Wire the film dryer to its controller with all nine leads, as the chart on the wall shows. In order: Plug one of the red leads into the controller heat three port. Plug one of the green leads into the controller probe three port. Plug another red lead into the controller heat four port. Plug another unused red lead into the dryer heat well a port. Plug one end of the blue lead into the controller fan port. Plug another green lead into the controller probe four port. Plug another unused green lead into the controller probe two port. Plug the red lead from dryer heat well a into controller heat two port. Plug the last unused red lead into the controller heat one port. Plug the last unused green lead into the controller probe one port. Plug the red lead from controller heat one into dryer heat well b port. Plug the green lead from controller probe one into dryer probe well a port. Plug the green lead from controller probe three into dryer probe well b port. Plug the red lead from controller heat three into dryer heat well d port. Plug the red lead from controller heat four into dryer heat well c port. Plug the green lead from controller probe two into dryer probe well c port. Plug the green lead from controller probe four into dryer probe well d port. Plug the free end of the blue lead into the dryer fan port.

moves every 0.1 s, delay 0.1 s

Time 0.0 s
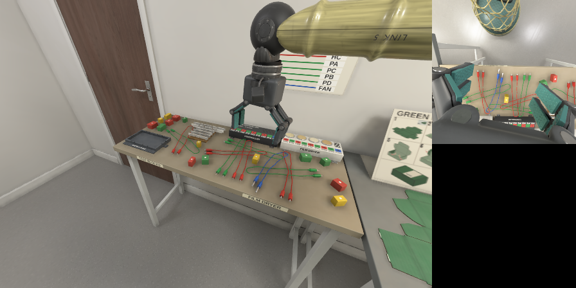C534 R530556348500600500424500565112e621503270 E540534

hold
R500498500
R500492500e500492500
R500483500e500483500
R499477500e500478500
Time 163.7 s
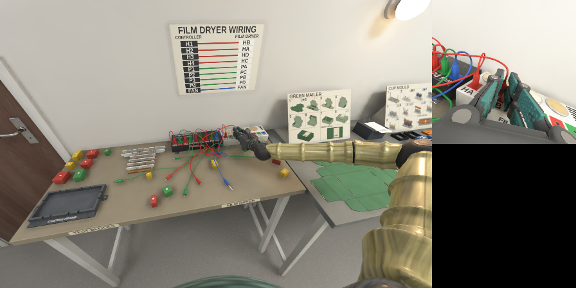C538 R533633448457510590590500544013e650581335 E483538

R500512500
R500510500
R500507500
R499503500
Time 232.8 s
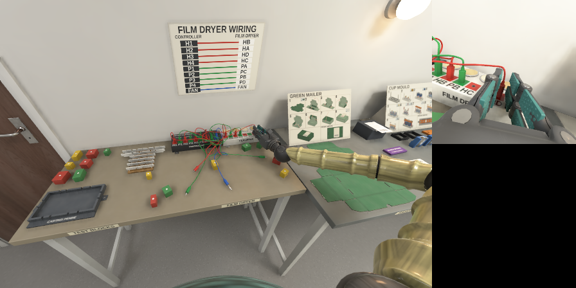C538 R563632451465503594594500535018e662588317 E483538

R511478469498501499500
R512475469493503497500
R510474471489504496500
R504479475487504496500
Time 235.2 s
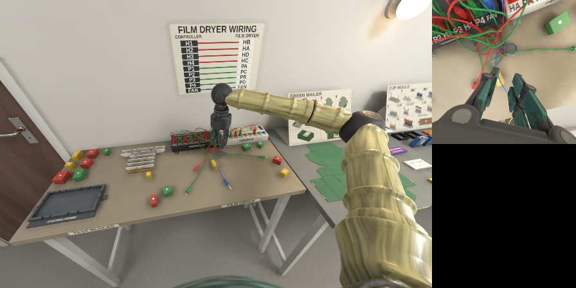C538 R504620405499600497590500457029e616572362 E483538

R458527491500510500500e469510515
R467530493500506501500e476512511
R477528495e484513507
R485523496
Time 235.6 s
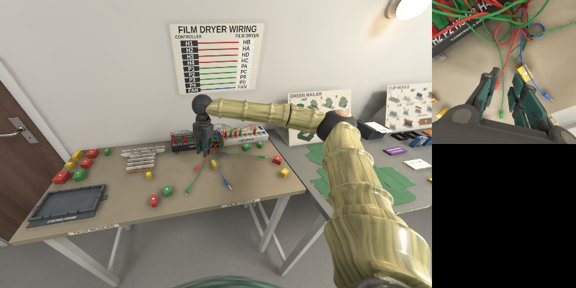C538 R486630402499600497582499443029e602575369 E483538

R490516498
R494510499
R497506499
R499503499
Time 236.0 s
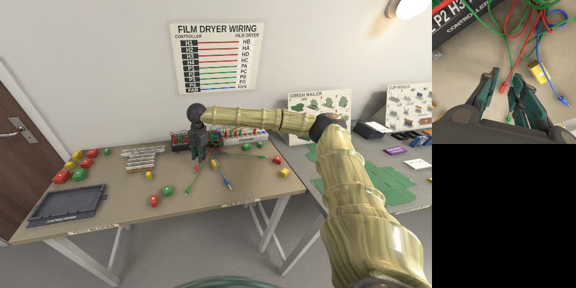C538 R481638401498600497582500443029e598578371 E483538

hold
hold
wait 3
R500503497500502500489
R501507493500504500500
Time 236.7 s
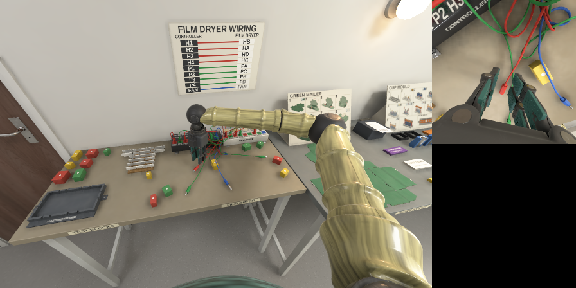C538 R481638400498600497582500443029e598578371 E483538

R501512491500506499500
R501514491500507500500
R499513493
R499511495
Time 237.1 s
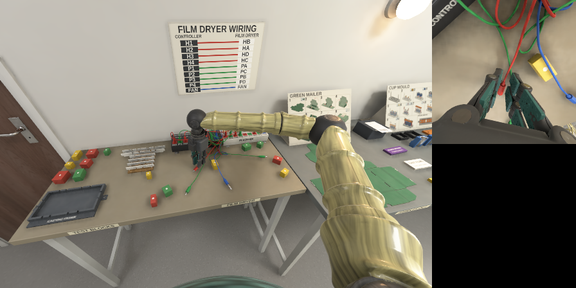C538 R481643397498600497577500437018e599580370 E483538

R498508497
R498505498
R499502499e499506500
Re499505500
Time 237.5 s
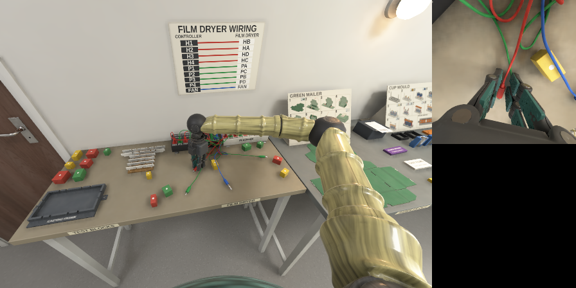C538 R481647396498600497577500436018e599582370 E483538

hold
R500500500500500500482
hold
hold
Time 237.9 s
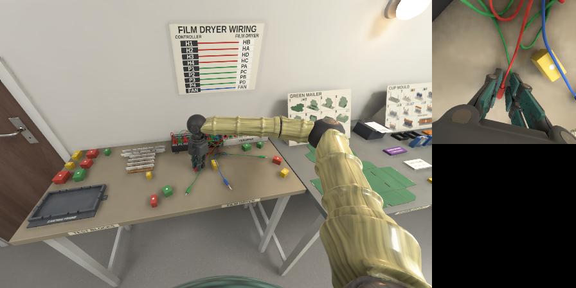C538 R481647396498600497577500436013e599583370 E483538

hold
hold
hold
R499491500
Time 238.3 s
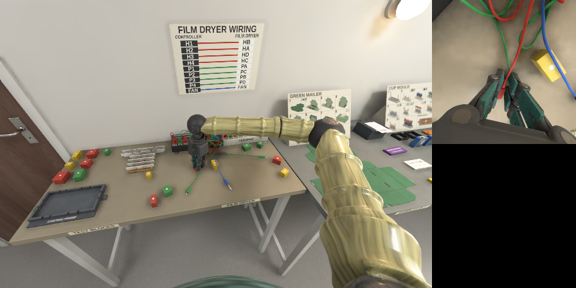C538 R481647396498600497577500436013e599583370 E483538

R500481499
R501470499501499499500
R504463499502498497500
R513459499506493494500e504475498
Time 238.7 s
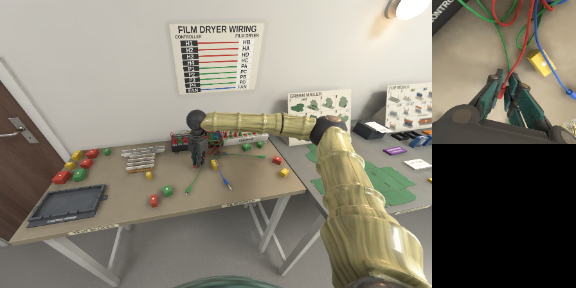C538 R481640396498600498577500436013e599579370 E483538

R524461498511488492500e513477494
R532470500514485491500
R537480504516484491500
R539487507517483491500
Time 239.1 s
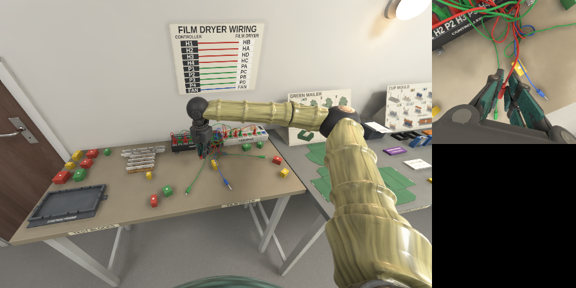C538 R490624396507599513586501449013e604569368 E483538

R539490508517483492500
R539492510518483493500e539498478
R539494512518483495500
R538495515518483496500
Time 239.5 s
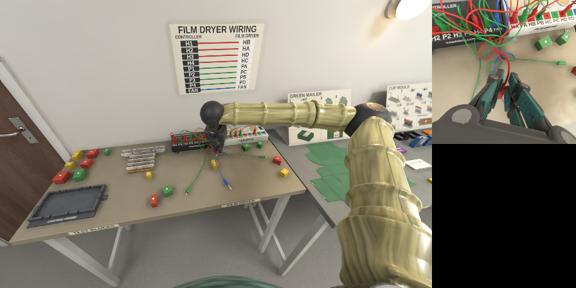C538 R507619399511591540596500473013e620565360 E483538

R537496517519483498500
R536497518520483499500
R535499519519483500500
R534500522519483502500
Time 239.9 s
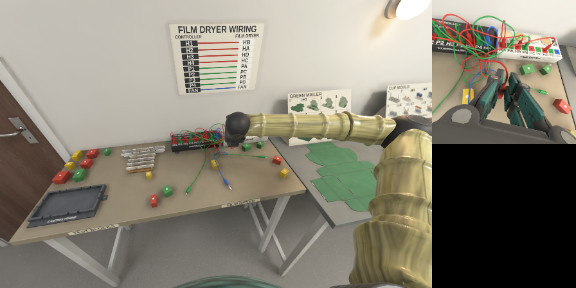C538 R524617406501576565600500499013e640568344 E483538

R533501524519483503500
R531500525519482505500
R529500528519482506500
R527500534520484507500
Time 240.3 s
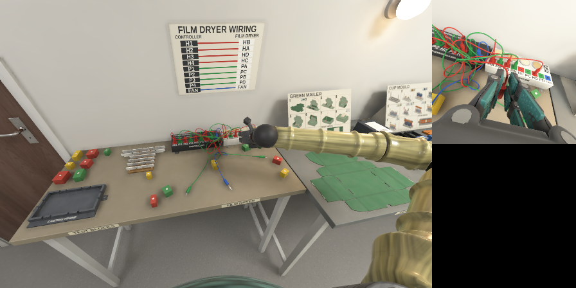C538 R538618416480555581597500524013e659575323 E483538

R523502539519487508500
R515507544515491507500
R508510547511495506500
R501513543507499504500
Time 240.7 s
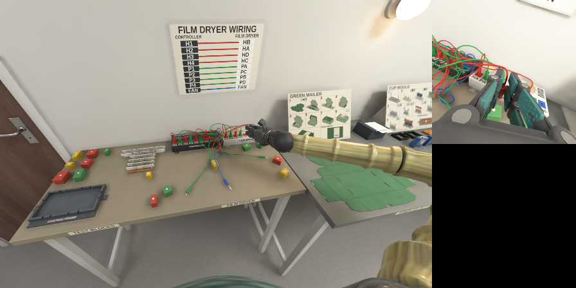C538 R547619433460530587590499543013e665580313 E483538

R497515535e486510522
R496513526e488509518
R498510518
R498506511
